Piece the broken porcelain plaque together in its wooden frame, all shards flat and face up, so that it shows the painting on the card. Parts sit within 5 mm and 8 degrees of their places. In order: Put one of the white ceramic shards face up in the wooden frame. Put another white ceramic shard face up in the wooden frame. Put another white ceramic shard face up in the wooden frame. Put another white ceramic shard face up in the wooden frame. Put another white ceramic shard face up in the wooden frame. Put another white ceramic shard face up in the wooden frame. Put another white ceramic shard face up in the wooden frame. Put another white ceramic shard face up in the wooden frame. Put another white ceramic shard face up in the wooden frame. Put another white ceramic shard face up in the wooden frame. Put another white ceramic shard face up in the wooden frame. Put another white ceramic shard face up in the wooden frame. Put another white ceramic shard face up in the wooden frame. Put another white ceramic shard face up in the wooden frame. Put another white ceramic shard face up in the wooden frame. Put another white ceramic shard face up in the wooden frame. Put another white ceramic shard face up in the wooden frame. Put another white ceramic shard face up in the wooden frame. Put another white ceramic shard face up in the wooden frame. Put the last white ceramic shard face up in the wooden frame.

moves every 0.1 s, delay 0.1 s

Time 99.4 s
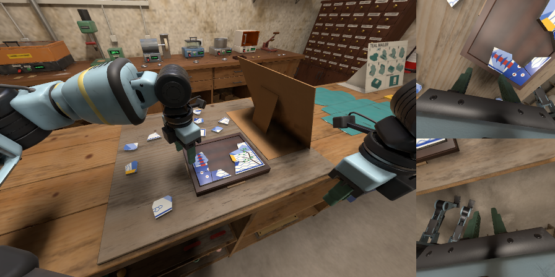C541 R567578284500600500594500534026e630536241 L478585321500600501566500425059e405538300 E510541

L441500495499495500500
L441500494499495501500
L444501494499495501500
L454506496500496501500e467502471
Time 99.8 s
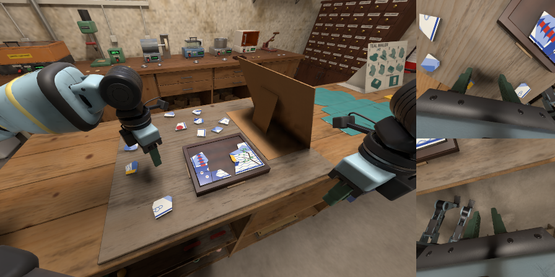C541 R567578284500600500594500534026e630537241 L453585319500600500571500430059e383541289 E510541

L467511497500497501500
L483508499
L494503499
hold
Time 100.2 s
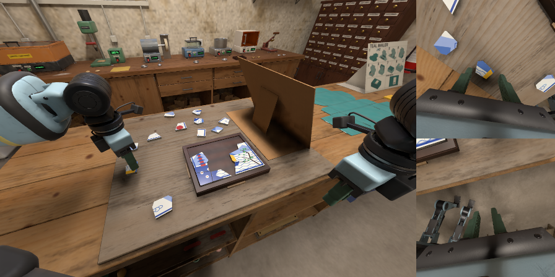C541 R567578284500600500594500534026e630537242 L438588317500600500575500433059e373542279 E510541

hold
L501508500
L501517500
L500519500500501500500
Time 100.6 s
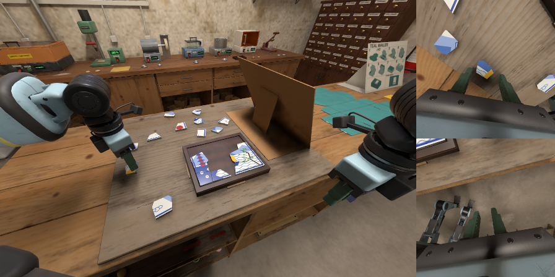C541 R567578284500600500594500534026e630537242 L438589317500600500575500433059e372543279 E510541

L500514500
L500508500
hold
hold
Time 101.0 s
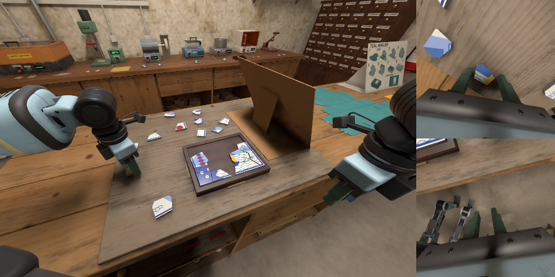C541 R567578284500600500594500534026e630537242 L438596317500600500574500433059e372545279 E510541

L500499500500500500460
L500499500500500500460
L500500500500500499460
L500500500500500500460
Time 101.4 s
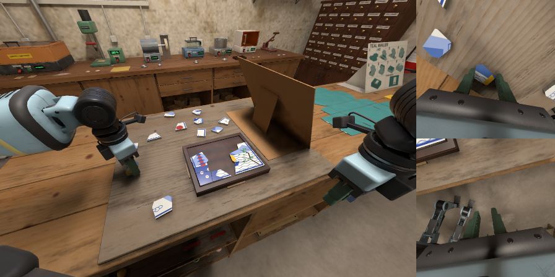C541 R567578284500600500594500534026e630537242 L438596317500600500574500433046e372545279 E510541

L500500500500500500490
L500500501500500500490
L500500500500500500490
hold
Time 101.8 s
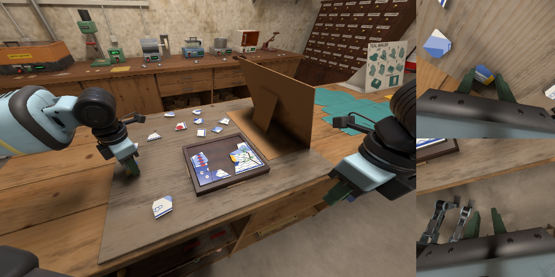C541 R567578284500600500594500534026e630537242 L438596317500600500574500433045e372545279 E510541

hold
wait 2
L500489500
L502477501500499500500
L512475502500493500500
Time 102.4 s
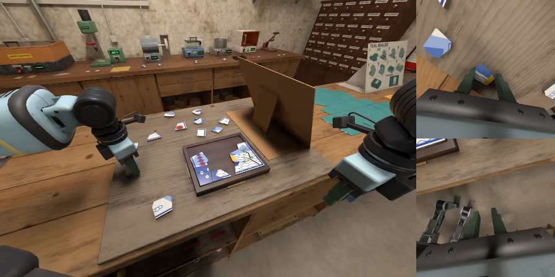C541 R567578284500600500594500534026e630537241 L438592317500600500574500433045e373544279 E510541

L525480503500485500500
L541488504500477500500e530488527
L552496505500471499500
L557500505501468499500
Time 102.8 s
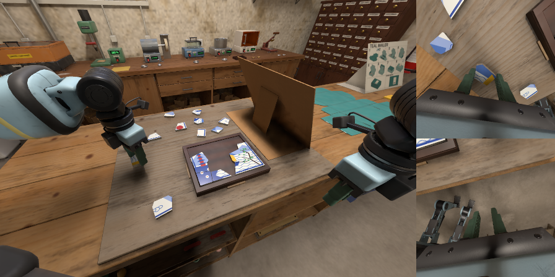C541 R567578284500600500594500534026e630536242 L451585319500600500589500454045e385540289 E510541

L557500505501466499500
L557500505501466499500e548494525
L557500505501467499500e549493521
L558500505501467499500e553492518
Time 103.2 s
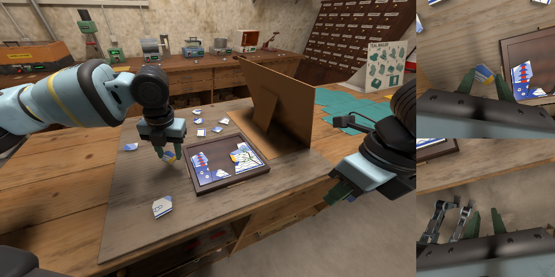C541 R567578284500600500594500534026e630536242 L472585321500600500600500496045e400538298 E510541

L557500505500466499500
L557500505500466499500
L555500505501468499500
L545503504501474499500
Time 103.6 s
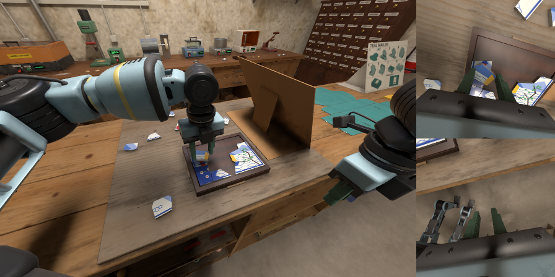C541 R567578284500600500594500534026e630536242 L497585323500600499589501545045e423536305 E510541

L532505503501481499500e530497500
L516503502501490499500e517498500
L505500501e506499500
hold
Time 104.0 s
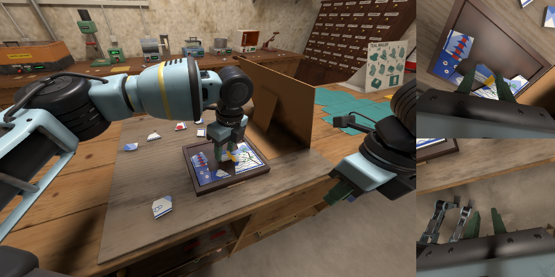C541 R567578284500600500594500534026e630536241 L512586324500600500573500569045e438535305 E510541

L500499500500500500500
hold
L500502499
L499503499500501500500
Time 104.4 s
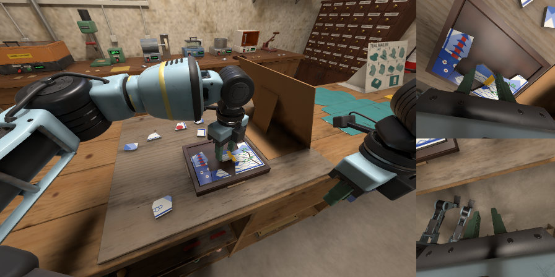C541 R567578284500600500594500534026e630536242 L512586324500600500573500569045e438535305 E510541

L499506500
L500508500
L500507500
hold
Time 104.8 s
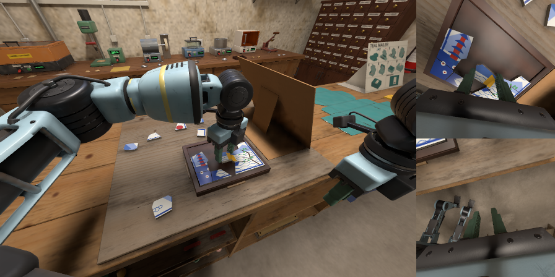C541 R567578284500600500594500534026e630536241 L512589324500600500573500568045e438537305 E510541

hold
hold
L500499500500500500510
L500500500500500500507
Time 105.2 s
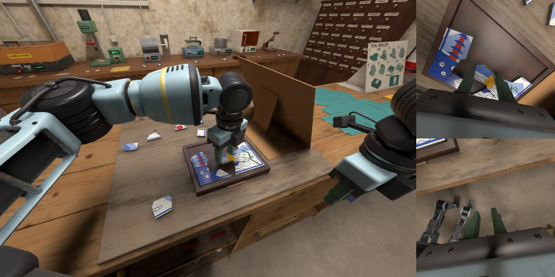C541 R567578284500600500594500534026e630536241 L512589324500600500573500568047e438537305 E510541

L500500500
hold
L500497500
L500491500501500501500
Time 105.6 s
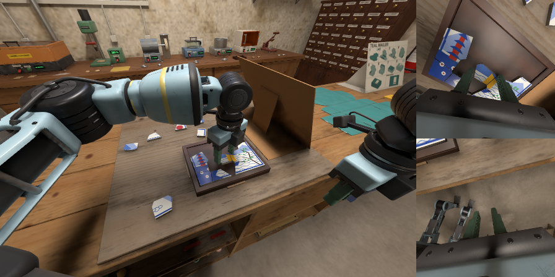C541 R567578284500600500594500534026e630536241 L512589324500600500573500568052e438537305 E510541

L493488501501505501496
L482490503500513501500
L467494507500522501500
L454498510499532500500
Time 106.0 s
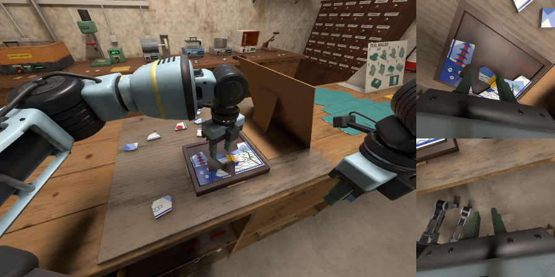C541 R567578284500600500594500534026e630536242 L504585325499600502584500554048e431535305 E510541

L446500512499538500500e451504495
L443500512499540501500e450501491
L443500511499540501500
L444500511499540501500
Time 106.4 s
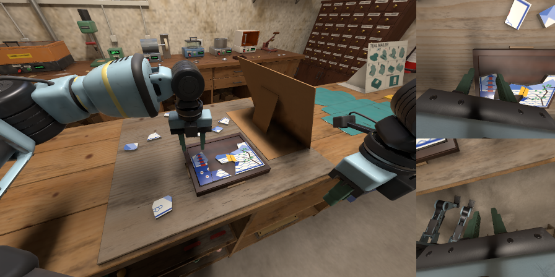C541 R567578284500600500594500534026e630536242 L480585330500600501600500499048e409537302 E510541

L444500512499540501500
L443500511499541502500
L443500511499541501500e462503480
L444500512499540501500e465501479
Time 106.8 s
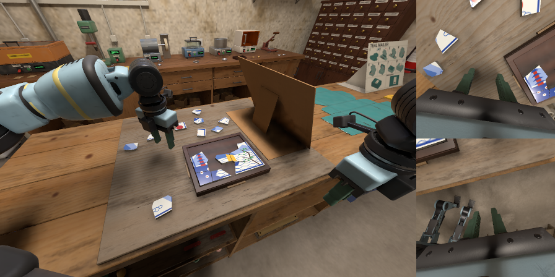C541 R567578284500600500594500534026e630536241 L456585335501600500581500442048e392540294 E510541

L444500512499540501500
L443500512499541502500
L450503510500536501500
L461509507500528501500
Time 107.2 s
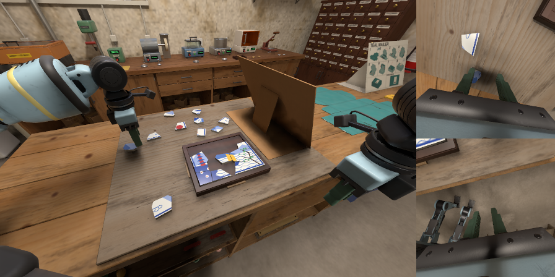C541 R567577284500600500594500534026e630536241 L435584339500600500542500409048e382540288 E510541

L476510505500518501500
L490505503500508501500
hold
hold
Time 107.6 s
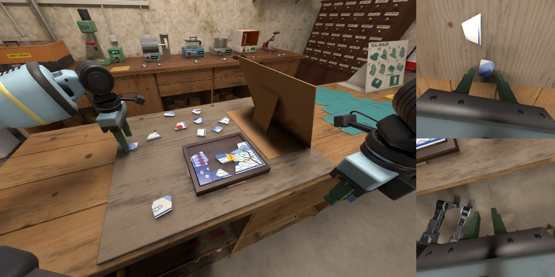C541 R567577284500600500594500534026e630536241 L426587341500600500521500402048e377543283 E510541

hold
L501509500500499500500
L501517499500498500500e499503499
L500519499e499503499
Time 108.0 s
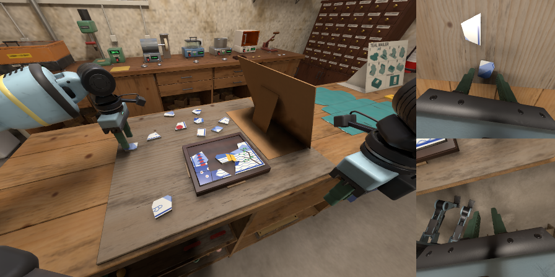C541 R567578284500600500594500534026e630536242 L426590341500600500522500402048e377543284 E510541

L500514500
L500509500
hold
hold
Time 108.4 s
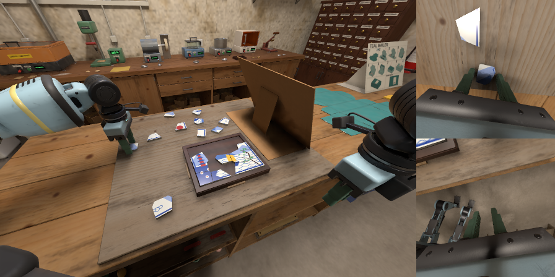C541 R567578284500600500594500534026e630537242 L426596341500600500523500403048e377545283 E510541

L500500500500500500460
L500500500500500500460
L500500500500500500462
hold
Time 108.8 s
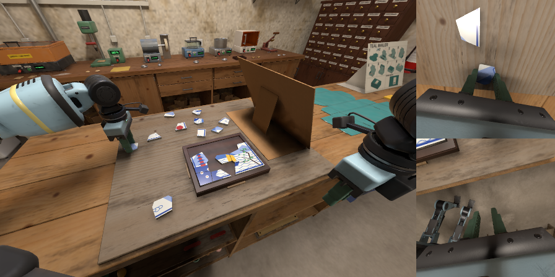C541 R567578284500600500594500534026e630537242 L426596341500600500523500403035e377545284 E510541

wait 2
L500488500
L502477500500498501500
L512475498500491501500
L525480496500482501500
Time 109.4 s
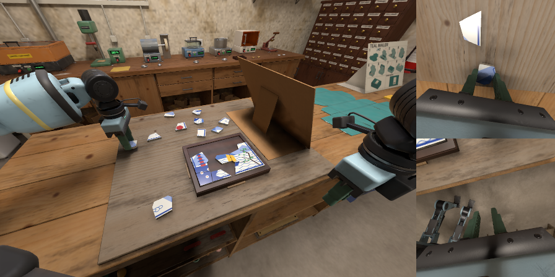C541 R567578284500600500594500534026e630537242 L427591341499600500524500403035e377544284 E510541

L540488494500471500500e520492516
L551496491500463499500e525492519
L557500490501459499500
L558501490501457499500
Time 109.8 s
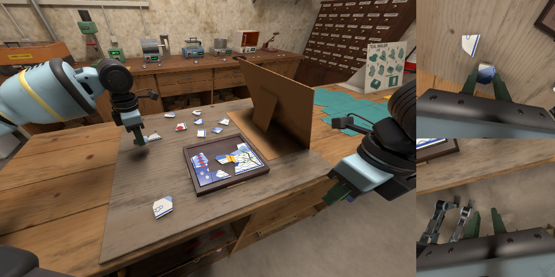C541 R567579285500600500594500534026e630537242 L442586339499600499560500420034e385541290 E510541

L558499491501457498500
L557500490501458498500e537494518
L557500490501458499500
L557500490501457499500
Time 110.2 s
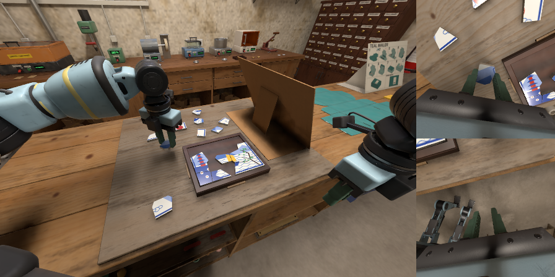C541 R567578284500600500594500534026e630537242 L470586334500600499598500478034e405538301 E510541

L556501490501457499500
L554500491501459499500e545495510
L545502492501466499500e537494506
L532504494501476499500
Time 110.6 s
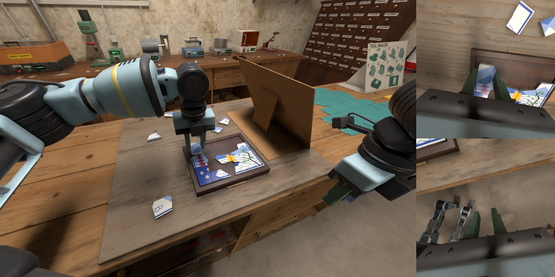C541 R567578284500600500594500534026e630537242 L494586330500600500593501538034e424536305 E510541

L517503497500487499500
hold
L500500500500499500500
hold
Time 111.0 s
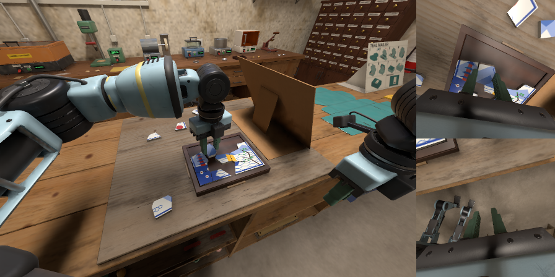C541 R567578284500600500594500534026e630536241 L500586329500600500585500553034e428536305 E510541

hold
L499502500
L499504500
L499506500
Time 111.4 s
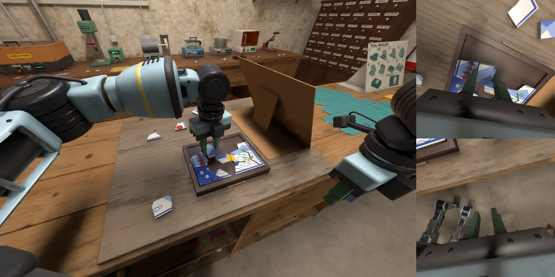C541 R567578284500600500594500534026e630536242 L500587329500600500585500553034e428536305 E510541

L500507499
L501505499
L501502499
hold
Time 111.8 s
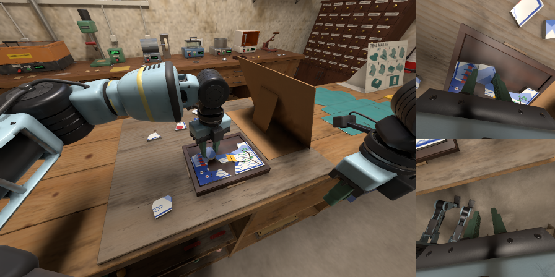C541 R567578284500600500594500534026e630536241 L500589328500600500585500553034e427538305 E510541

L500500499
hold
hold
L500500500500500500510
L500500500500500500507
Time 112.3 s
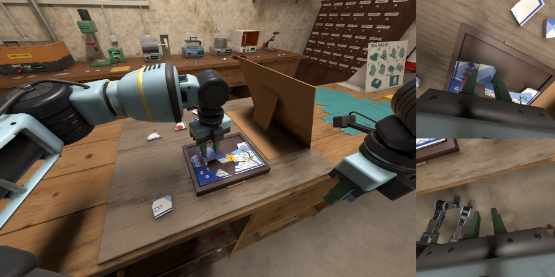C541 R567578284500600500594500534026e630536242 L500589328500600500585500553034e427538305 E510541

hold
hold
L500499500
L500494500501500500500
L498489501502500501521
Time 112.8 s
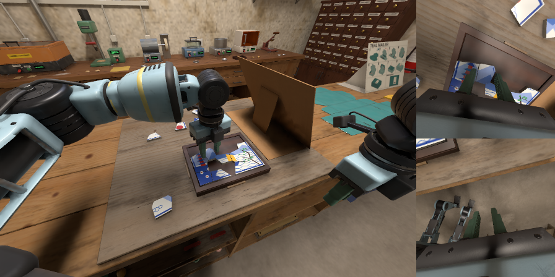C541 R567578284500600500594500534026e630536241 L500589328500600500585500553041e427537305 E510541

L489488506501499501500
L477492511500497500500
L462496518500494500500e472498496
L452499522500493500500e464499493
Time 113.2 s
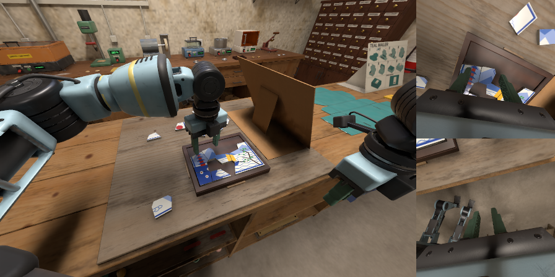C541 R567578284500600500594500534026e630536242 L495585330499600501584500555062e423536305 E510541

L447500525499493500500e462502491
L446500525499492500500e465502490
L447500525500492500500
L447500525500493500500
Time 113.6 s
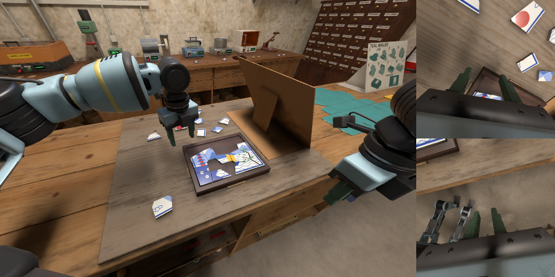C541 R567578284500600500594500534026e630537242 L473585341500600501577500564062e408537301 E510541

L446501525499493500500
L448501524500492500500
L458506519500494500500e484503493
L471510514500496501500e491501495
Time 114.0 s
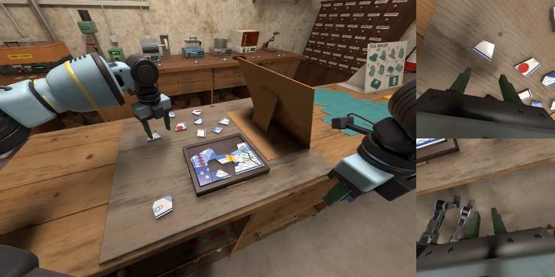C541 R567579284500600500594500534026e630537242 L451586351500600500570500572062e397539297 E510541

L485507508
L495501503500499500500
hold
hold
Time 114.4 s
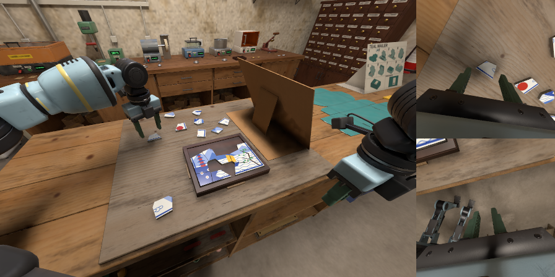C541 R567579285500600500594500534026e630537242 L442589355500600500567500574062e395540296 E510541

L501500500
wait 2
L501500500
hold
L501500500
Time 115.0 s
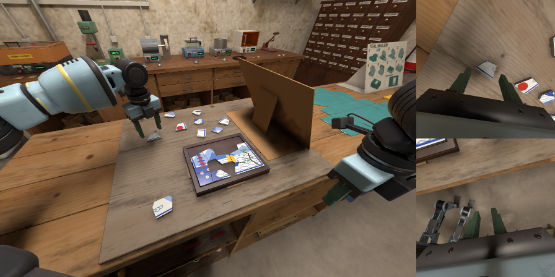C541 R567579285500600500594500534026e630537242 L443589355500600500567500575062e395540296 E510541

hold
hold
L499510499
L499518499501500500500
L499520500
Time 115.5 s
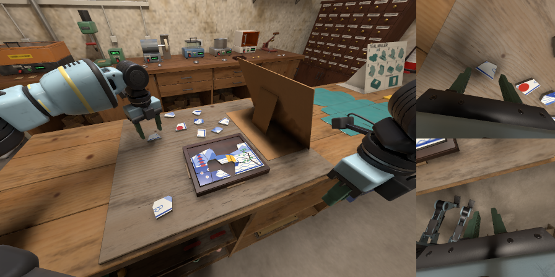C541 R567579285500600500594500534026e630537242 L443591355500600500567500575062e395540296 E510541

L499514500
L500508500
L500503500
hold
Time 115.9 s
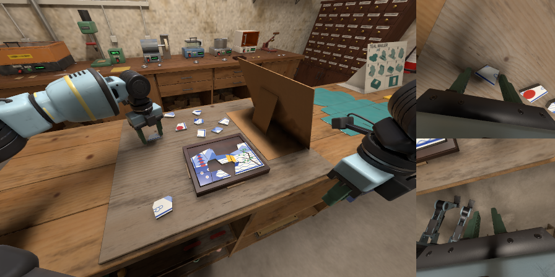C541 R567579285500600500594500534026e630537242 L443597355500600501567500575062e394543296 E510541

L500500500500500500460
L500499500500500500460
L500499500500500500460
L500500500500500500490
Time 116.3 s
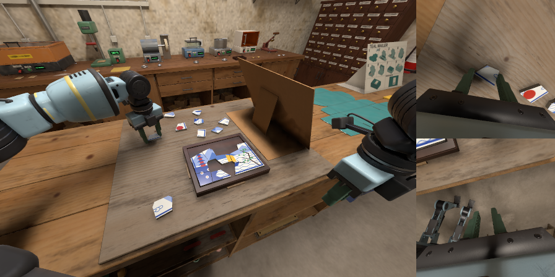C541 R567579285500600500594500534026e630537242 L443597355500600501567500575049e394543296 E510541

L500500500500500500490
L500500500500500500490
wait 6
L499500500
hold
hold
hold
L499488500500500501500
